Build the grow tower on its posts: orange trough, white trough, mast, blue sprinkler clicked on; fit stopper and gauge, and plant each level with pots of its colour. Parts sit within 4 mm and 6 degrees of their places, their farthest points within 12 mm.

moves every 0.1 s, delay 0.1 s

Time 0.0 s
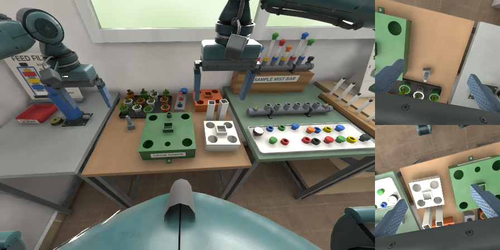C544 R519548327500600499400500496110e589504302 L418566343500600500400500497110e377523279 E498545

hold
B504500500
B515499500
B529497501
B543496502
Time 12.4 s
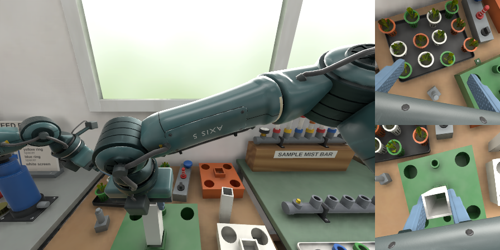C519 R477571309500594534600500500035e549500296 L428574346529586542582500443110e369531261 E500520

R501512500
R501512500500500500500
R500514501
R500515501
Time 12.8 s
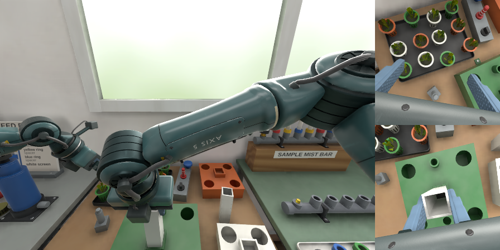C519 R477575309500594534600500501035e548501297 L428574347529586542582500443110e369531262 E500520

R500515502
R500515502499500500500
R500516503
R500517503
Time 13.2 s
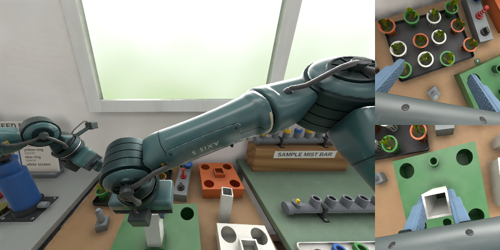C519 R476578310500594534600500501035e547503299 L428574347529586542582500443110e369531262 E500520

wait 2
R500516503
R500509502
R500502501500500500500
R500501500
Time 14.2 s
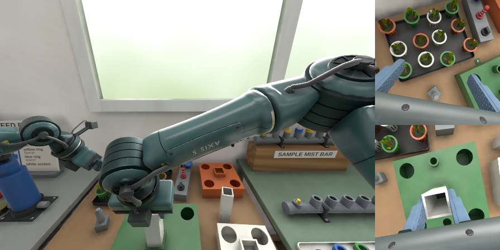C519 R477577309500594534600500501035e548502298 L428574346529586542582500443110e369531261 E500520

hold
hold
hold
hold
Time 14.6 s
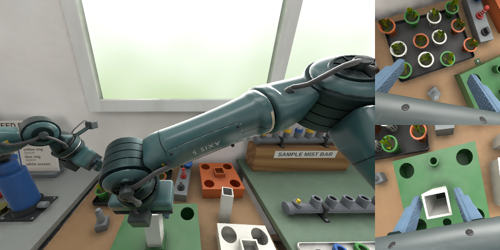C519 R477577309500594534600500501058e548502298 L428574347529586542582500443110e369531261 E500520

R500499501
R500494500
R500489501
R500483509500501500500
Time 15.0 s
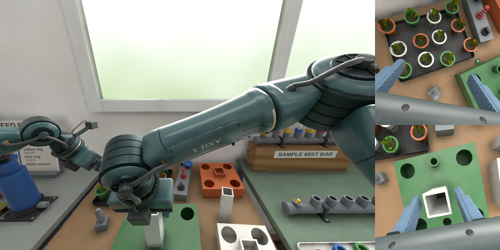C519 R477576309500594534600500501058e548502298 L428574346529586542582500443110e369531261 E500520

R501480519500503500500
R503480532501503500500
R507483541501503500500
R514491544
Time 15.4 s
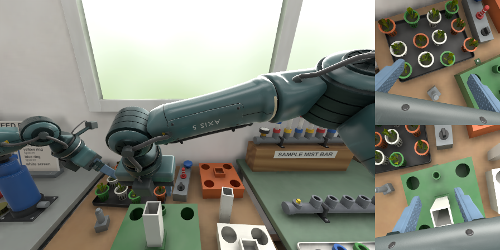C519 R478567320501594535600500497058e550501297 L428574347529586542582500443110e369531261 E500520

R521499543500499500500e518507505
R524511540499495500500
R524520538498492500500
R522527537497490500500
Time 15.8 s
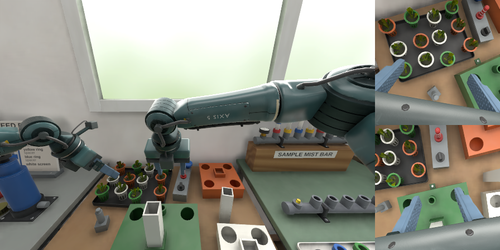C519 R487569338500594534600500501058e558505300 L428574347529586542582500443110e369531261 E500520

R520529536497490500510
R522528535497493499500
R526526534497495499500
R531523532497497500500
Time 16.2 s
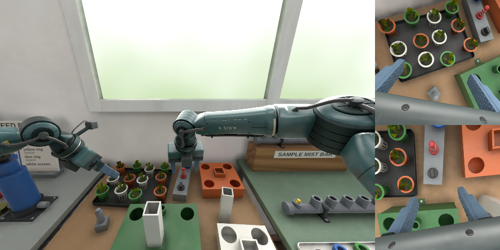C519 R497581354497596528599500513068e565516304 L428574346529586542582500443110e369531261 E500520

R535520530497500500500
R537518529497503499500
R539516528497504499500
R541514526497505500500
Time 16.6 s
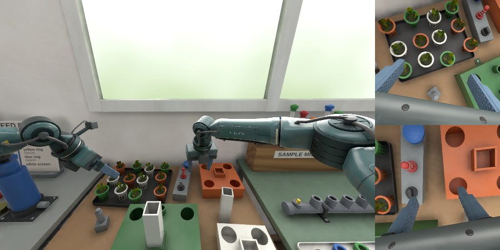C519 R512590367497597523599500513068e570525306 L428574346529586542582500443110e369531261 E500520

R542513525497506500500
R539511523497506500500
R533509520498505500500
R525507515498504500500
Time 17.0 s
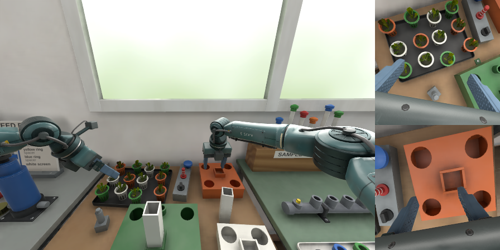C519 R530596377499598519600501504068e574531307 L428574346529586542582500443110e369531261 E500520

R518505511
R509503506500501499500
hold
hold
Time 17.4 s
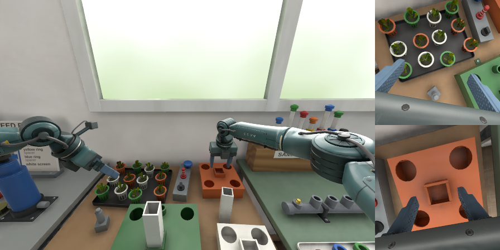C519 R536598381500599517600500501068e574534307 L428574346529586542582500443110e369531261 E500520

hold
hold
R500506500
R500513499
R500518499
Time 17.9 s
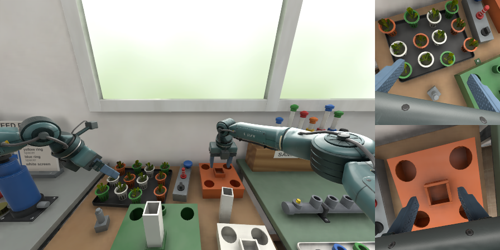C519 R536598381500598518600500501068e574534307 L428574347529586542582500443110e369531261 E500520

R500519500
R500516500500501500500
R500512500500501500460
R500506501500500500460
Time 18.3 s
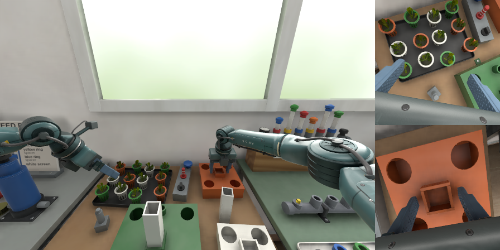C519 R536606381500599517600500501068e574538308 L428574346529586542582500443110e369531261 E500520

R500502500500499500460
R500500500500500500460
R500500500500500500460
R500500500500500500490
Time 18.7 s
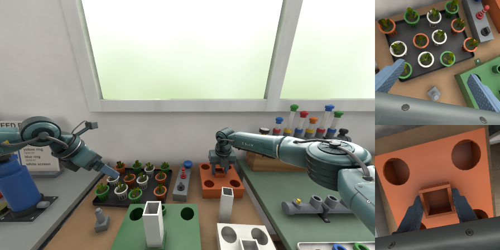C519 R536608381500598517600500501048e574539308 L428574346529586542582500443110e369531261 E500520

R500498499500500500490
R499491499500500500490
R497482498
R490470493500501500500
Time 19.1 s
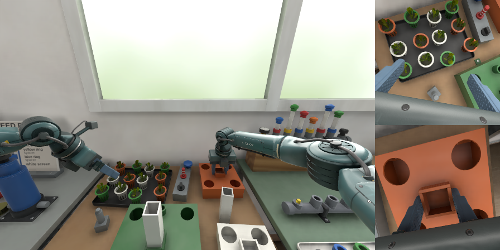C519 R536607381500599517600500501048e574538308 L428574346529586542582500443110e369531261 E500520

R484461489e499475496
R480456486500501500500e497473496
R478455483500502500500e496473495
R476456481e494474495
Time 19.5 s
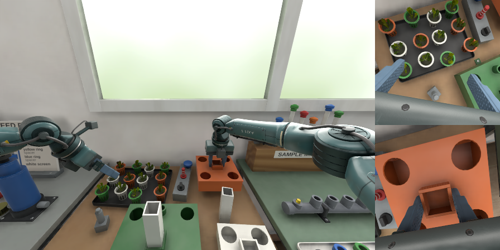C519 R530591377500599517600500499048e574529307 L428574346529586542582500443110e369531261 E500520

R474458480500501501500e493476494
R473460477500501501500
R472463474500501500500
R471467470
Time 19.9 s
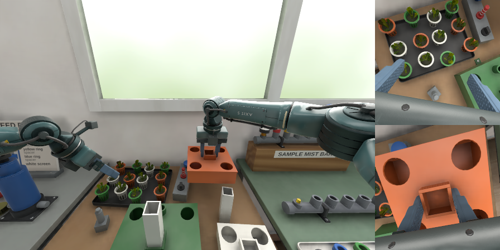C519 R519573368500598517600500497048e571518304 L428574346529586542582500443110e369531261 E500520

R471472467
R471475464
R471477462
R471479461
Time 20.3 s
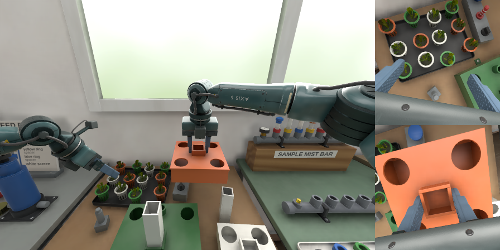C519 R506560353501598518600500497048e567509301 L428574346529586542582500443110e369531261 E500520

R472481460
R472483459
R472486458499499500500
R472491457499498500500
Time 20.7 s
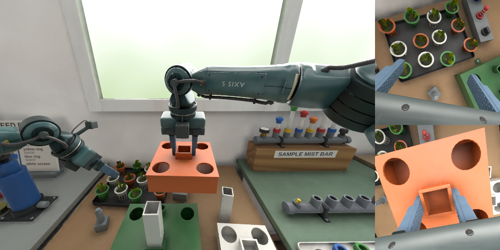C519 R494551336501598518600500497048e562502297 L428574346529586542582500443110e369531261 E500520

R473496456500498500500
R476501459e484488492
R479504463500499500500e485490493
R484506472500498500500e488494496
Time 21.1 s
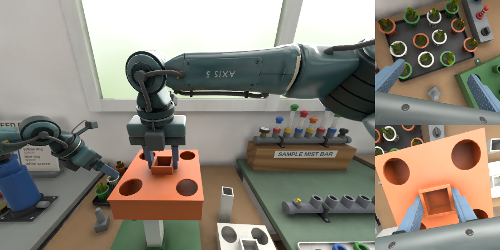C519 R482550317500598517600500499048e555497294 L428574347529586542582500443110e369531261 E500520

R489505481e491497497
R495502491
R499500497
R500499500
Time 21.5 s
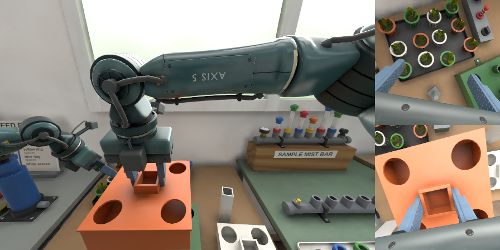C519 R477552308500598517600500500048e551495293 L428574346529586542582500443110e369531261 E500520

hold
R500500500
R500505500
R500511501
R500513501
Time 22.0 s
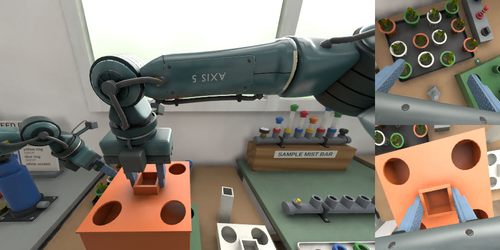C519 R477553308500598517600500500048e551495293 L428574346529586542582500443110e369531261 E500520

R500513500
R500512499
R500514500
R500515501
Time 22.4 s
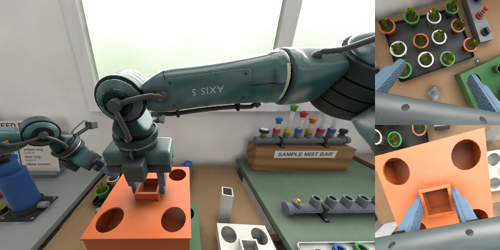C519 R477557308500598518600500500048e551497294 L428574347529586542582500443110e369531262 E500520

R500515501499500500500
R500516501
R500517501
hold
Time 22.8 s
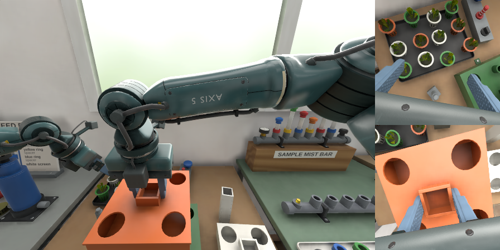C519 R477560309500598517600500500048e551498295 L428574347529586542582500443110e369531262 E500520

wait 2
R500516501
R500509500
R500502500
R500501500
